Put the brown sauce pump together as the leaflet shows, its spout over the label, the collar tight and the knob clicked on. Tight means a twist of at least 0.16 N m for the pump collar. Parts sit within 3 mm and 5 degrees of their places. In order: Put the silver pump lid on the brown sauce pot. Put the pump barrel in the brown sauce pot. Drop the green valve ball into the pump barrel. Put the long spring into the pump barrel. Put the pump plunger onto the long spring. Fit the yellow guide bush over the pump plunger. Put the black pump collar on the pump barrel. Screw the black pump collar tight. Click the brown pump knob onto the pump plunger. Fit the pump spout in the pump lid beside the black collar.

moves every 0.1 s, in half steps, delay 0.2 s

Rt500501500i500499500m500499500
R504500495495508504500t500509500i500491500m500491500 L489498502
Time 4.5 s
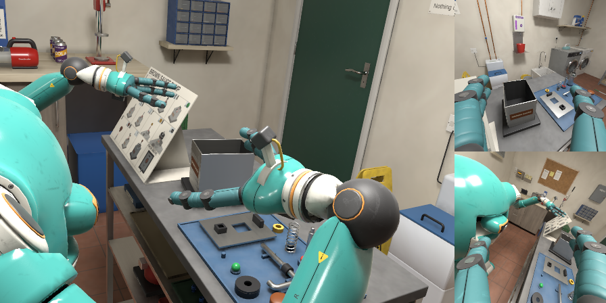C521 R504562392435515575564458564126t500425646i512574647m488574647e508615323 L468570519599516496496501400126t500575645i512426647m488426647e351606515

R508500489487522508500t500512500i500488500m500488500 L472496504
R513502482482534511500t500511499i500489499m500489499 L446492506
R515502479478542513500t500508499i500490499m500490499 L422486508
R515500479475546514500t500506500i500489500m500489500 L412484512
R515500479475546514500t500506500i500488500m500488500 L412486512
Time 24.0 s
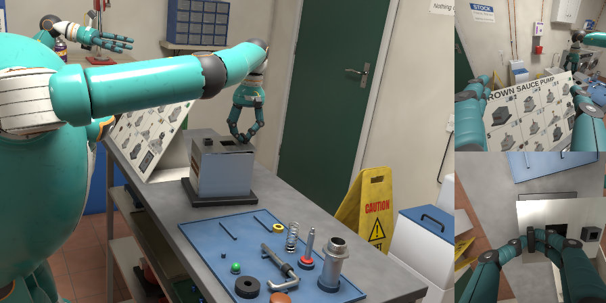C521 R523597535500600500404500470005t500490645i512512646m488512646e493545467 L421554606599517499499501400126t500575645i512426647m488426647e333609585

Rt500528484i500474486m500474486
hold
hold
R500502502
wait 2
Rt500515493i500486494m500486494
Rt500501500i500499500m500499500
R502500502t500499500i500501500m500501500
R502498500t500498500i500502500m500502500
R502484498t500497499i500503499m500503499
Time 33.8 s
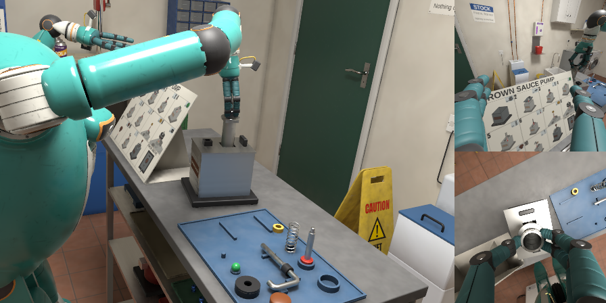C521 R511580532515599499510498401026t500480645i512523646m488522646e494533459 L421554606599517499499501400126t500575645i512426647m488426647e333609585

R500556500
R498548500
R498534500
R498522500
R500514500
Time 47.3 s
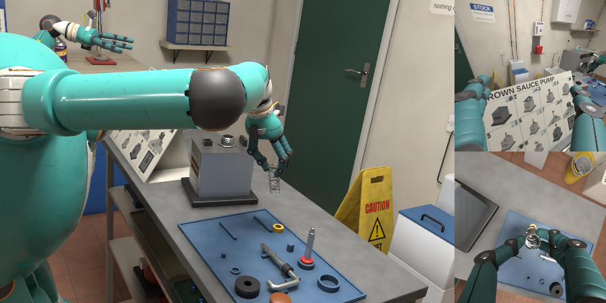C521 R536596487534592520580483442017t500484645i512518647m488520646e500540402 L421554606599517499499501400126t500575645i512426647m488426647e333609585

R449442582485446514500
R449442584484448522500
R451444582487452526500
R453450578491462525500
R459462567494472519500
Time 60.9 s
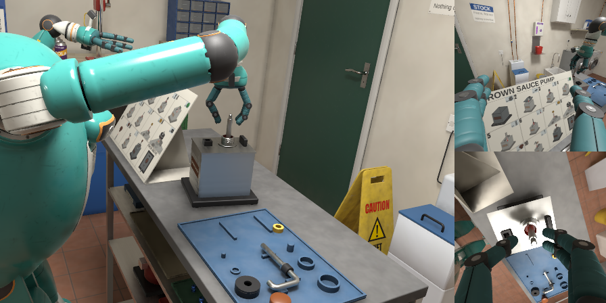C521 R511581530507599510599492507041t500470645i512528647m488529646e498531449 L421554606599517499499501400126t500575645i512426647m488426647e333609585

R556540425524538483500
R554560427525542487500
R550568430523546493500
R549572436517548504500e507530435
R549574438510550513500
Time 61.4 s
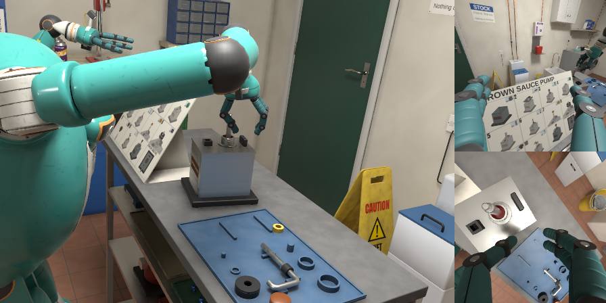C521 R525588512527594523594480471042t500470645i512529646m488529646e502535422 L422554606599517499499501400126t500575645i512426647m488426647e333609585

R550574442498550520500
R550576444489548527500
R550580444484544532500
R546580448482540532500
R541576453481532526500
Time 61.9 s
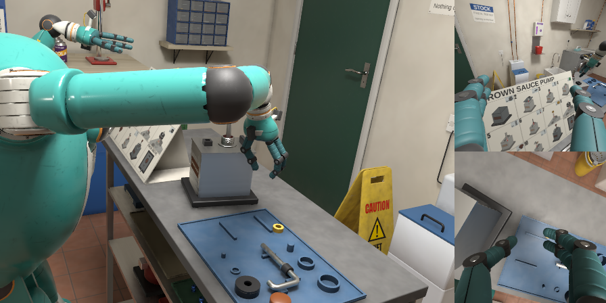C521 R538608496519597512573494431042t500470645i512529646m488529646e504545418 L421554606599517499499501400126t500575645i512426647m488426647e333609585

R534566462484524518500
R522548477491512509500
R509534489496504502500
R502518498
hold
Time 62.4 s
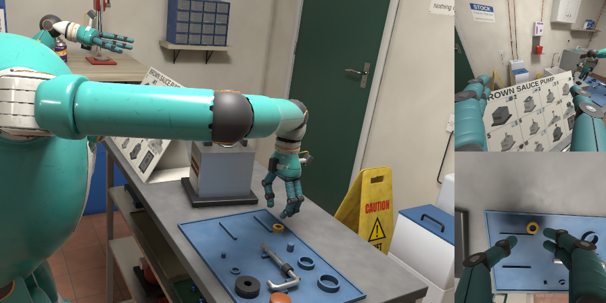C521 R546626485501600498556497417042t500470645i512529646m488529646e505554425 L422554606599517499499501400126t500575645i512426647m488426647e333609585

hold
hold
hold
R502520500t500505500i500495500m500495500
R504540502
R504544502i500495500m500495500
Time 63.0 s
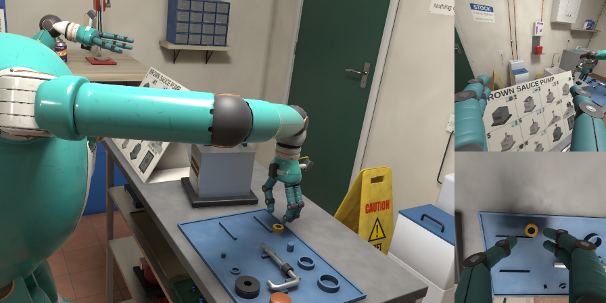C521 R546628485502600497556497417041t500470645i512529646m488529646e505555425 L421554606599517499499501400126t500575645i512426647m488426647e333609585

R502530502t500504500i500495500m500495500
R502516500t500504500i500495500m500495500
Rt500504500i500495500m500495500
Rt500504500i500495500m500495500
Rt500504500i500495500m500495500
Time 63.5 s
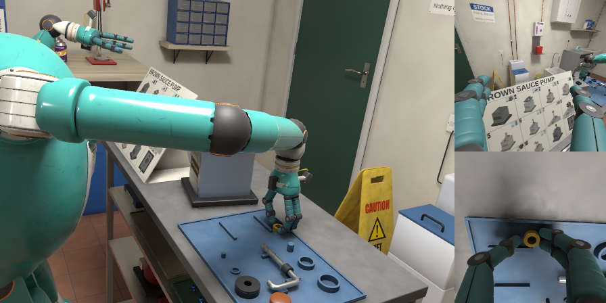C521 R547636485502600497556497417026t500478645i512521646m488521646e505559427 L421554606599517499499501400126t500575645i512426647m488426647e333609585

Rt500504500i500495500m500499500
Rt500499500i500498500m500501500
Rt500504499i500498499m500496499
Rt500508497i500495498m500492498
R500498500m500493498
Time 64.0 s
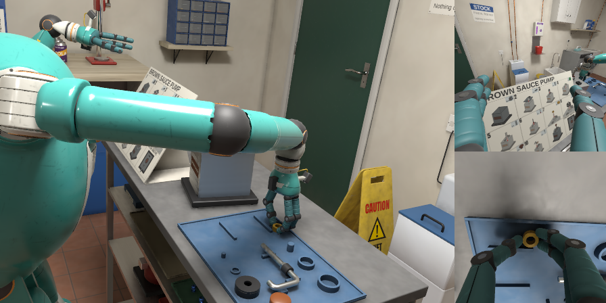C521 R547636485502600497556497417021t500479646i512517647m488519647e505559427 L421554606599517499499501400126t500575645i512426647m488426647e333609585

R500482500t500509497i500495498
R496460502502498498500i500494498m500494498
R487436512507486491500
R480418522512472484500t500509497m500493498
R471414531516460478500 L500500500
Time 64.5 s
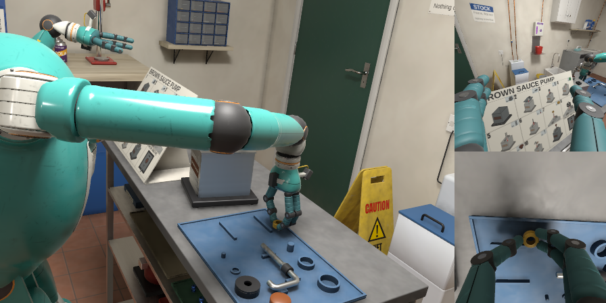C521 R547630486503600498558497418019t500481645i512516646m488517647e505555424 L422554606599517499499501400126t500575645i512426647m488426647e333609585

R464416540515450474500i500494498
R461424543513446472500t500510496i500493497m500491497e491454471
R461430545509444471500
R461432545501444474500i500493498
R461436547495442478500
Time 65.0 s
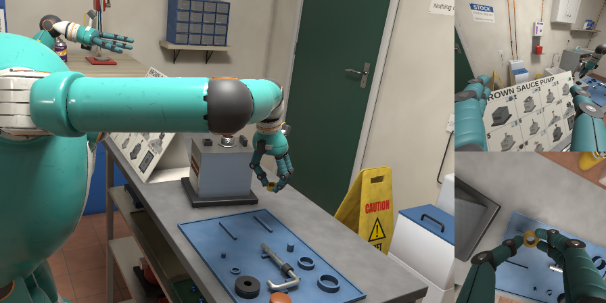C521 R538608496524596516585488449018t500481645i512515646m488517647e503542415 L422554606599516499499501400126t500575645i512426647m488426647e333609585

R462434551488440485500t500507498i500496499m500494498
R460436551483442492500
R460438553478442499500i500495498
R460438555472444503500
R458438559471446509500
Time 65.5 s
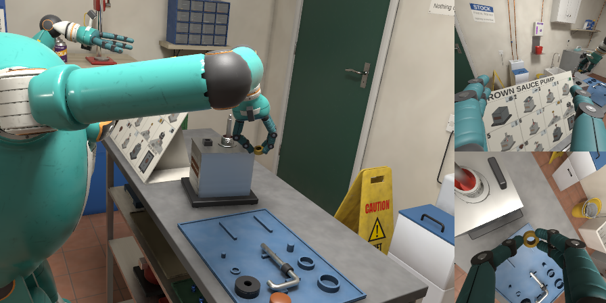C521 R528590510527594522596472502019t500481645i512516646m488518647e502534425 L422554606599517499499501400126t500575645i512426647m488426647e333609585

R455438562472446515500t500508497m500493497
R451444566474450519500t500509497i500494498m500492497
R451454566478458519500t500511496i500493498m500491497
R462486551485474512500
R479518527494488505500
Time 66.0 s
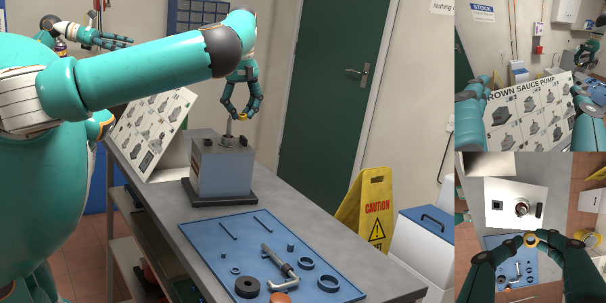C521 R515574526507600507585491553018t500481645i512516646m488517646e495528453 L422554606599517499499501400126t500575645i512426647m488426647e333609585

R495530509498496502500
R500524500
R500514500
hold
hold
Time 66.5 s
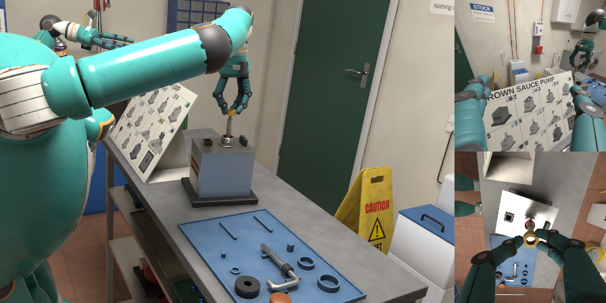C521 R511578531502600502580497560018t500481645i512515646m488517646e494530458 L422554606599517499499501400126t500575645i512426647m488426647e333609585

hold
hold
R500506502502500498500
R500512502504500498500
R500520502
R500526500
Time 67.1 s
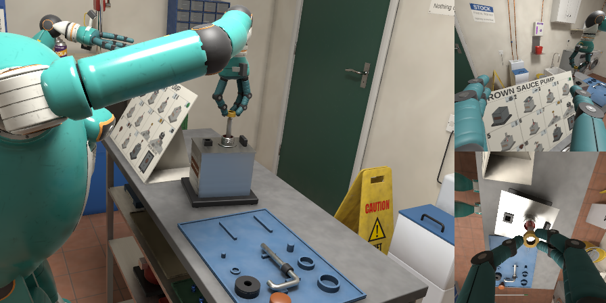C521 R511579532503600503580496560018t500481645i512515646m488517646e495531457 L422554606599517499499501400126t500575645i512426647m488426647e333609585

R500540500
R498552500
R498546500
R498530500
R500514500
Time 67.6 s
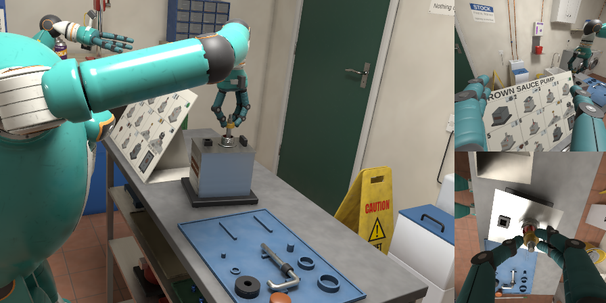C521 R511589532503600504580495560018t500481645i512515646m488517646e497536456 L422554606599517499499501400126t500575645i512426647m488426647e333609585

R500506500
hold
hold
hold
R500502500
R500506498
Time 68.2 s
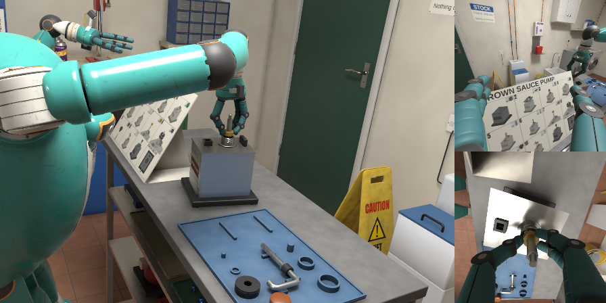C521 R511592532503600504580495560018t500481645i512515646m488517646e497537456 L422554606599517499499501400126t500575645i512426647m488426647e333609585

R500508498
R502508500
R500506500
R500504500
hold
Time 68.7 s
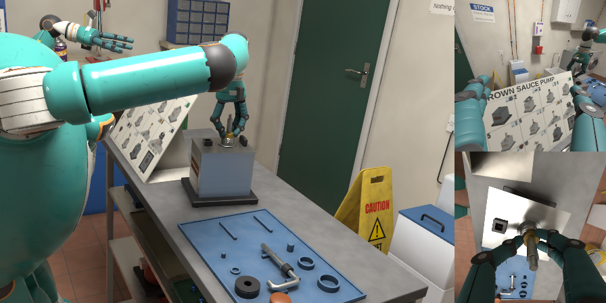C521 R511593532503600504580495560018t500481645i512515646m488517646e497538456 L422554606599517499499501400126t500575645i512426647m488426647e333609585

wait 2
R498506500t500505499i500496499m500496499
Rt500501500i500500501m500500501
Rt500499500i500502500m500502500
R500504500t500498499i500503500m500503500
R500488502t500497499i500504500m500504500
